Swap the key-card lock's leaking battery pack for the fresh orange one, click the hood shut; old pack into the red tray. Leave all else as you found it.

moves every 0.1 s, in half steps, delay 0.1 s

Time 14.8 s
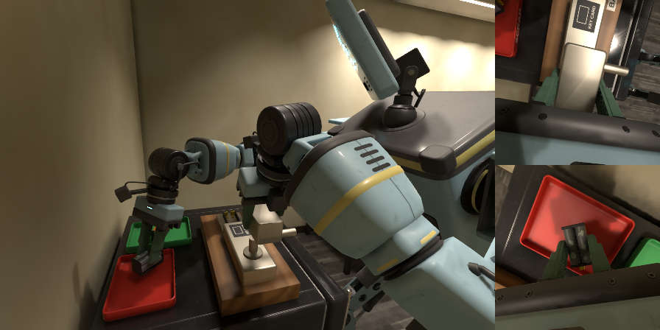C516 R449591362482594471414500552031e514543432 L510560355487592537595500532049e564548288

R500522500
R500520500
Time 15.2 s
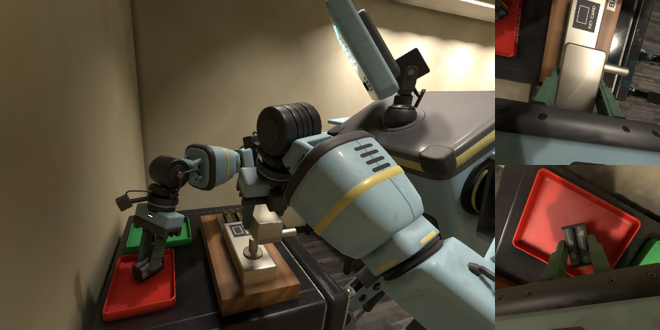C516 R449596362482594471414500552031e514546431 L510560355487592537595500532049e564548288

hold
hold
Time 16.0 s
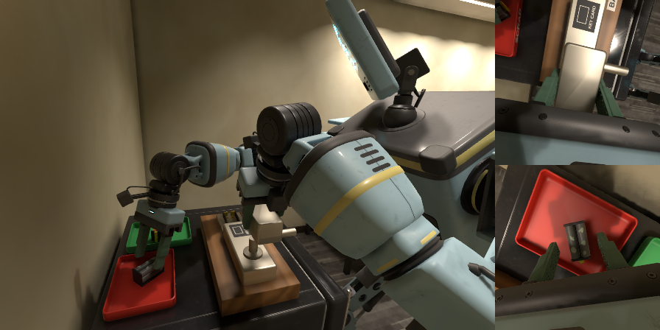C516 R449591363482594471414500552058e514544433 L510560355487592537595500532049e564548288

R498438553500486500500
R487460575500476500503
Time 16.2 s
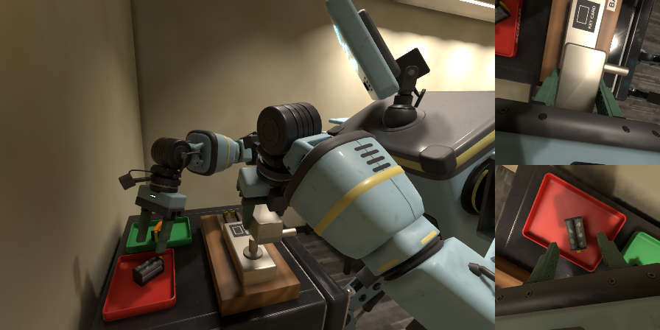C516 R450581369483594470412500548058e511540441 L510560355487592537595500532049e564548288

R479484589498470499500
R478498592500468500500
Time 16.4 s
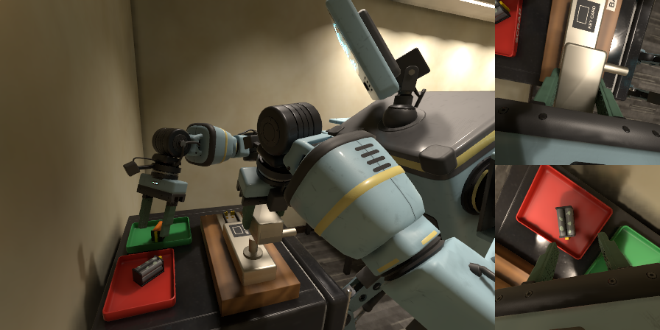C516 R448579376486594469409500540061e510540445 L510560355487592537595500532049e564548288

R477506594500468500500
R476506592501468498500
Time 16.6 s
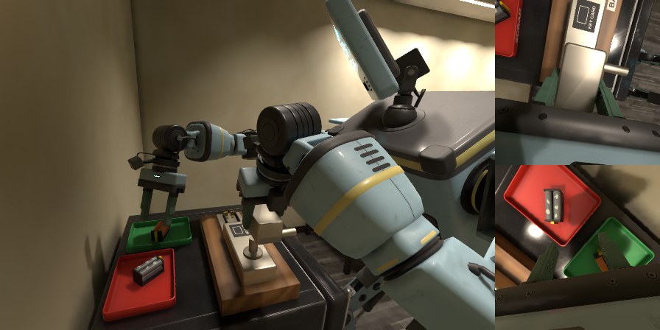C516 R445579388491594467404500526061e509541455 L510560355487592537595500532049e564548288

R477506588501468498500
R480504580500470500503
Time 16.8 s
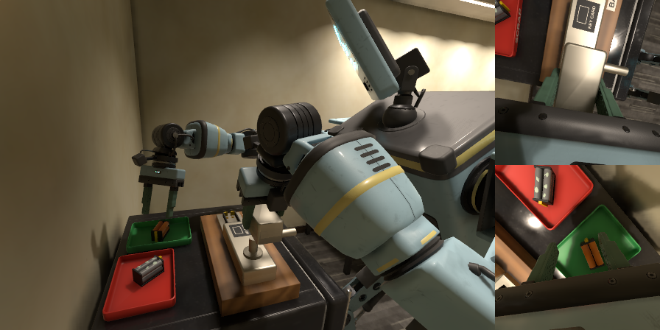C516 R443580396494594466402500518061e508541457 L510560355487592537595500532049e564548288

R483504564500478500500
R489502543500486500500
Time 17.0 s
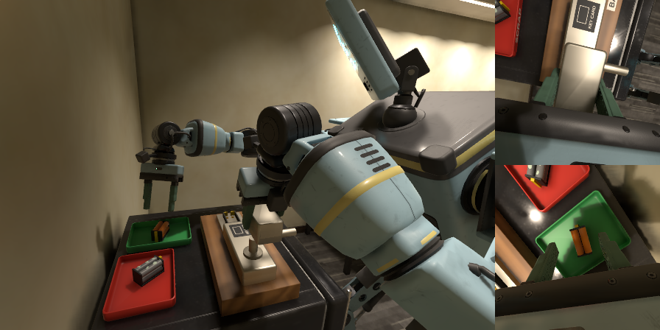C516 R440580405498594465400500506064e508540461 L510560355487592537595500532049e564548288

R496502520502492501500
hold
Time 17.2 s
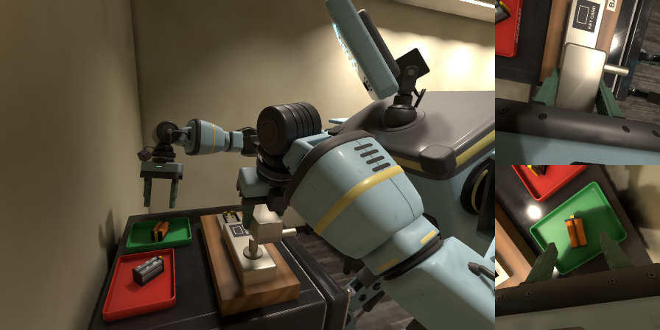C516 R440581408499594465400500502064e508540461 L510560355487592537595500532049e564548288

hold
hold
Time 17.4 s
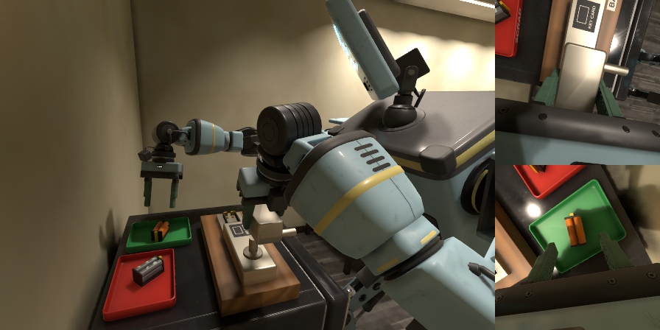C516 R440581408499594466400500502064e508540461 L510560355487592537595500532049e564548288

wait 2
R502522494500500500495
R505544489500500500493
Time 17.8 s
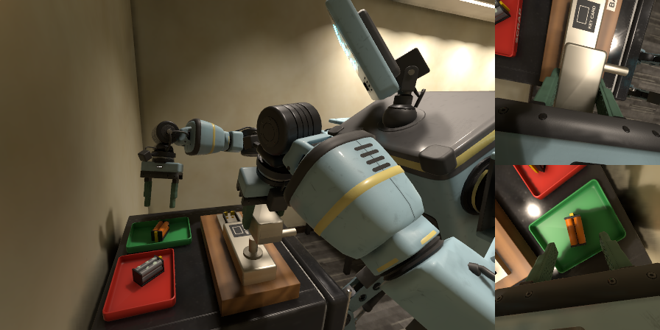C516 R440581408499594466400500502064e508540461 L510560355487592537595500532049e564548288

R506560485
R503558482
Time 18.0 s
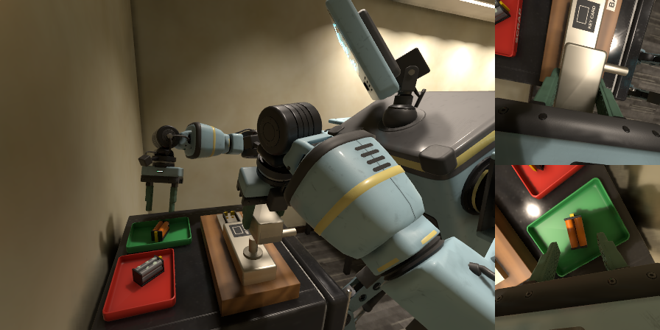C516 R440585407499594466400500502057e508542461 L510560355487592537595500532049e564548288

R502550484500498500500
R501534487
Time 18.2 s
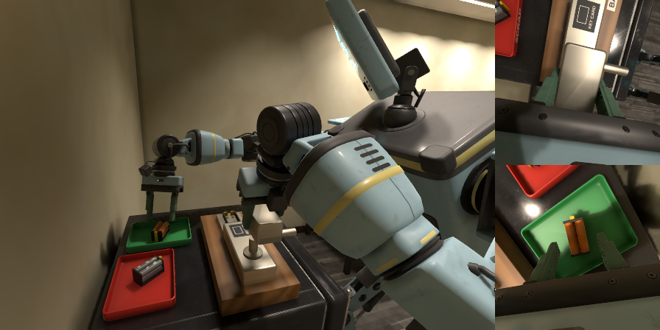C516 R441592405499594466400500502057e509545460 L510560355487592537595500532049e564548288

R500518494
hold
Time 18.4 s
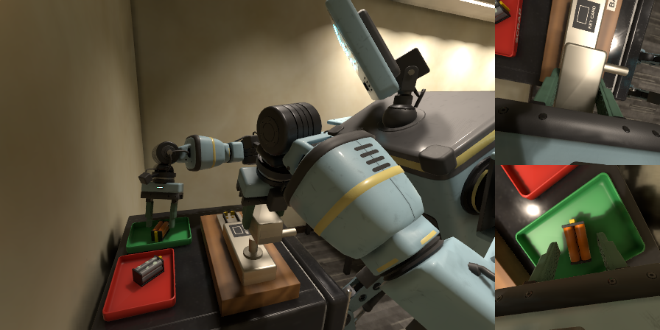C516 R441596403500594466400500501057e509547458 L510560355487592537595500532049e564548288

R500500500
R500498500500500500460
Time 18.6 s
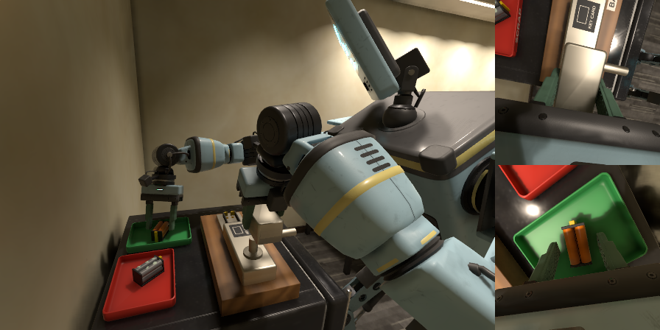C516 R441597403500594466400500501057e509548458 L510560355487592537595500532049e564548288

R500500500500500500460
R500500500500500500460
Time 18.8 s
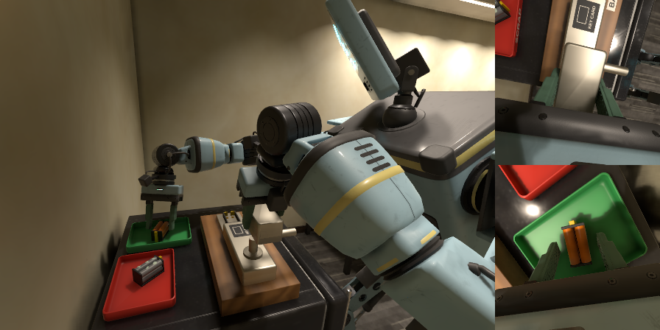C516 R441596403500594466400500501050e509547458 L510560355487592537595500532049e564548288

R500500500500500500464
hold
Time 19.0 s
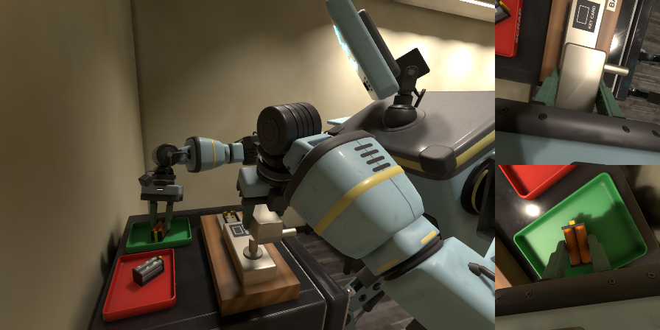C516 R441596403500594466400500501031e509547458 L510560355487592537595500532049e564548288

hold
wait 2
R498474499498516499500
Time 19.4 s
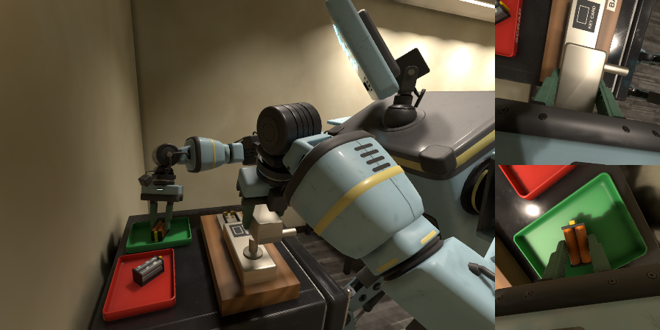C516 R441596403500594466400500501031e509547458 L510560355487592537595500532049e564548288

R497448501498536499500
R497420501500554500500
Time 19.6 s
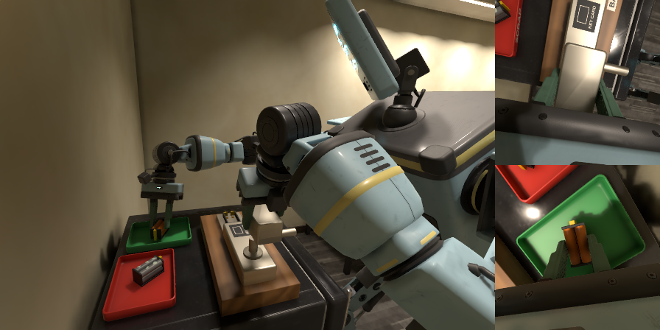C516 R441593403497594466400500509031e509547459 L510560355487592537595500532049e564548288

R504410502500566500500
R516420502500572500500
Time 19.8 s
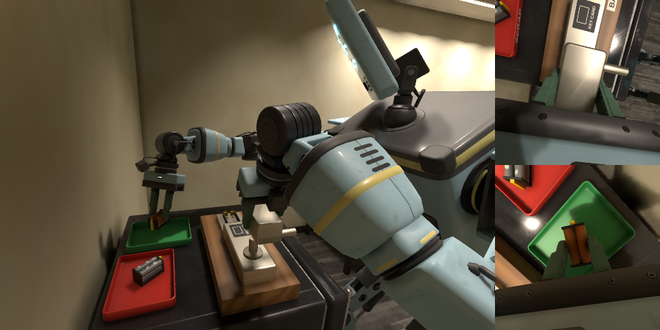C516 R440584403490594467405500531031e509545464 L510560355487592537595500532049e564548288

R530444506498576499500
R543464505498578499500
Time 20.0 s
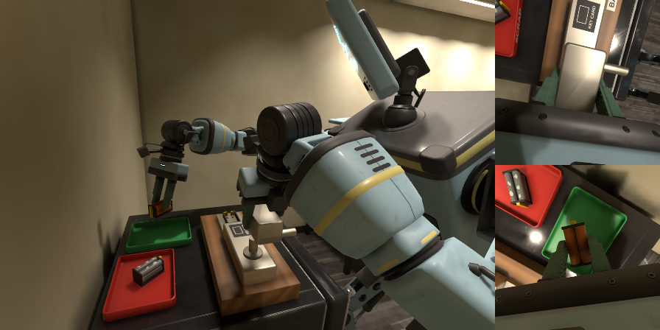C516 R444576404479594473421500561031e509541472 L510560355487592537595500532049e564548288

R552474506499578497500
R559486504499576497500
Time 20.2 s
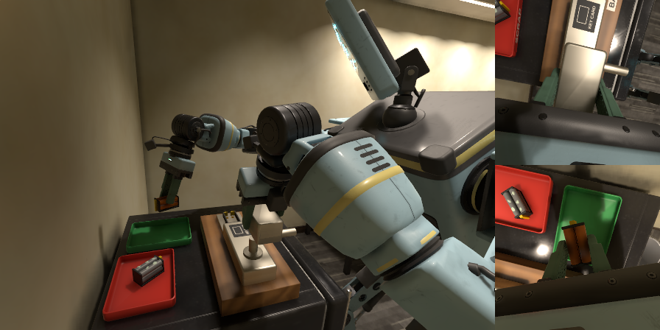C516 R448573404473594478436500577031e509540474 L510560355487592537595500532049e564548288

R562494506499578497500
R566498507501578498500
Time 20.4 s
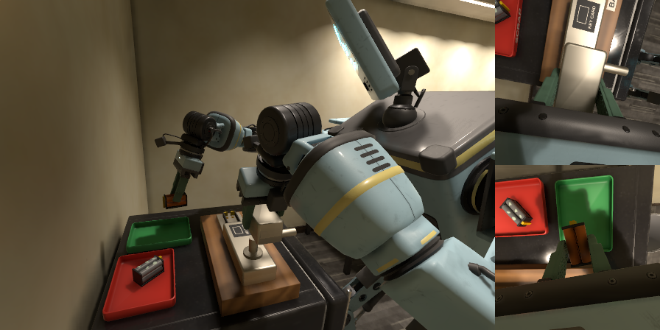C516 R456572405468594488466500594031e510540477 L510560355487592537595500532049e564548288

R571500507501578498500
R571500505499578497500
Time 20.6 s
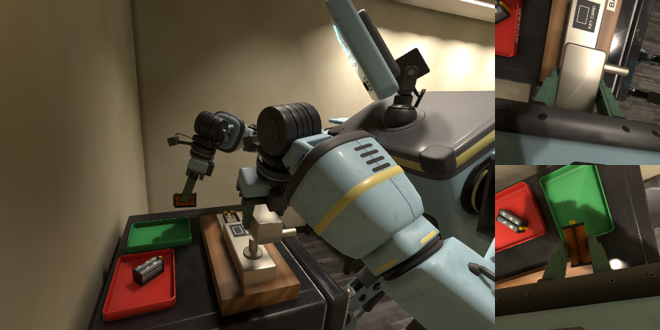C516 R461572406466594495487500599031e510540477 L510560355487592537595500532049e564548288

R571500507499578497500e497470486
R572500508501578498500e499438491
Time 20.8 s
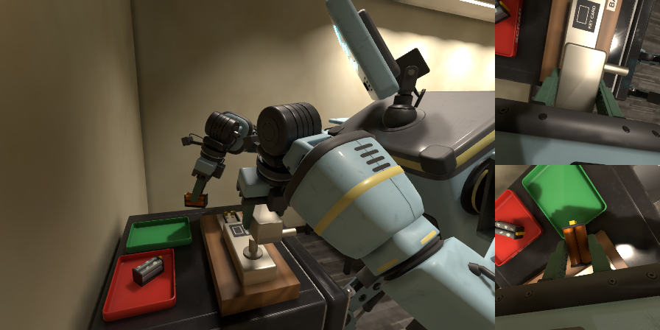C516 R469572407466594505516501599031e510540476 L510560355487592537595500532049e564548288

R573498506501578498500e500426483
R574500504499578497500e502424479
